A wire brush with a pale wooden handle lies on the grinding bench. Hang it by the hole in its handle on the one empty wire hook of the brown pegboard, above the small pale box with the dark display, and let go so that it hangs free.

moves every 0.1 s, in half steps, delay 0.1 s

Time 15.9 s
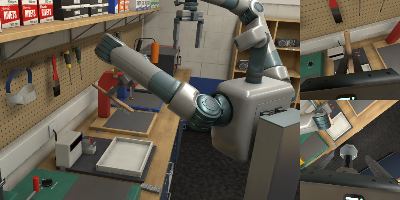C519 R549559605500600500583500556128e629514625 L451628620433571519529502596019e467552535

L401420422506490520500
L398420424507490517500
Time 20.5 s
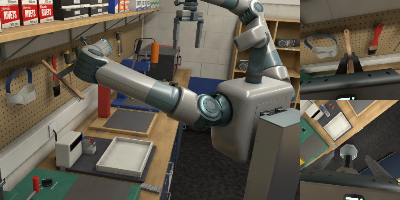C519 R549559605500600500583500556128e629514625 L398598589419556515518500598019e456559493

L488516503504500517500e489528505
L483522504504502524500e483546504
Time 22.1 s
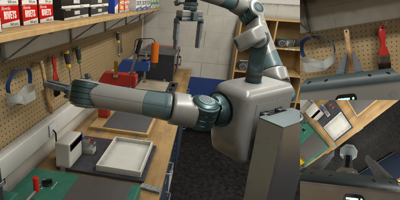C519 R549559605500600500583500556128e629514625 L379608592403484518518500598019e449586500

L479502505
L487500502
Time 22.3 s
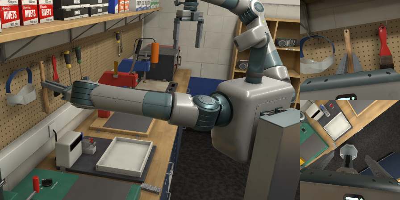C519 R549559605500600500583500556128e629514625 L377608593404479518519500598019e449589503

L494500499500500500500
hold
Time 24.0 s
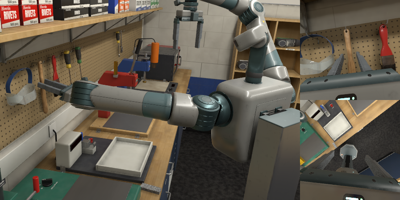C519 R549559605500600500583500556128e629514625 L376608593404478518519500598051e449589503

L506496498501500502509
L512498497500500500500
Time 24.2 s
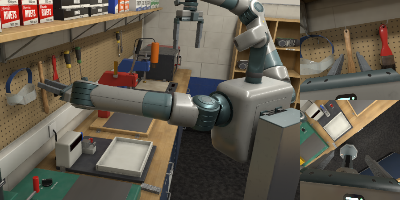C519 R549559605500600500583500556128e629514625 L376608593404478518519500598051e449589503

L523500494500500500503
L542500491
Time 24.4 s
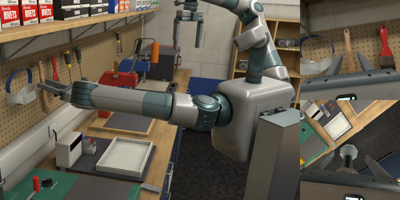C519 R549559605500600500583500556128e629514625 L376608593404478518519500598060e449589503

L564498488
L590498483e498512487
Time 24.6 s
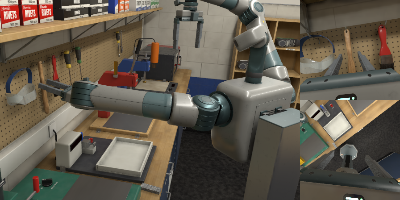C519 R549559605500600500583500556128e629514625 L378608593404478518519500598063e449589502

L609496479500500500505e498520487
L620496477e499516491
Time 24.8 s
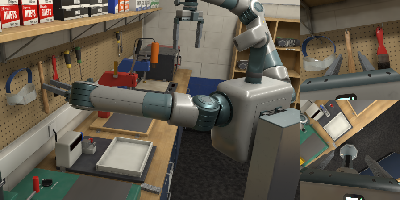C519 R549559605500600500583500556128e629514625 L387609591404478518519500598068e449590500

L622496477500500500503
L611496478
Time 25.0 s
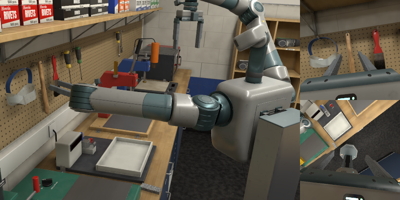C519 R549559605500600500583500556128e629514625 L394609590404479519519500598068e449591499

L594496482
L569496487
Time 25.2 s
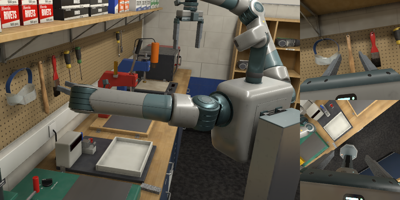C519 R549559605500600500583500556128e629514625 L403609588404479519519500598071e449591498

L548496492
hold
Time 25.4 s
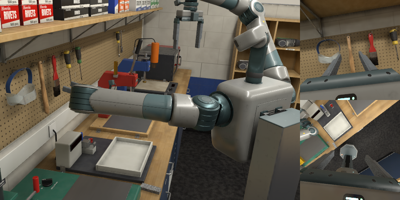C519 R549559605500600500583500556128e629514625 L410608587404479519519500598071e449592499

L515496497
hold
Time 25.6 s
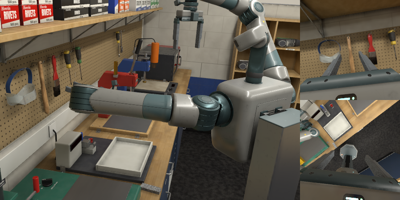C519 R549559605500600500583500556128e629514625 L412608586404479519519500598071e449592500

hold
hold
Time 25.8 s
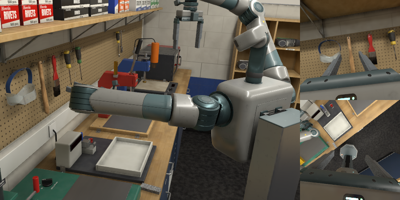C519 R549559605500600500583500556128e629514625 L412608586404479518519500598071e449592500

hold
hold
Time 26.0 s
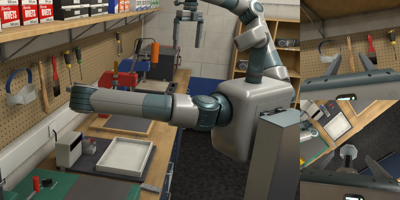C519 R549559605500600500583500556128e629514625 L412608586404479518519500598071e449592500

hold
hold
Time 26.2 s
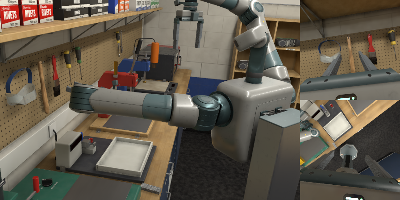C519 R549559605500600500583500556128e629514625 L412608586404479518519500598071e449592500

hold
hold
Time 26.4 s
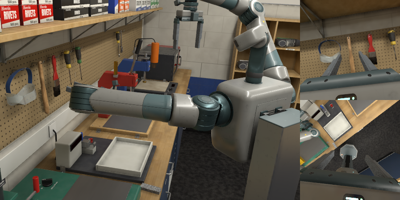C519 R549559605500600500583500556128e629514625 L412608586404479518519500598071e449592500

done
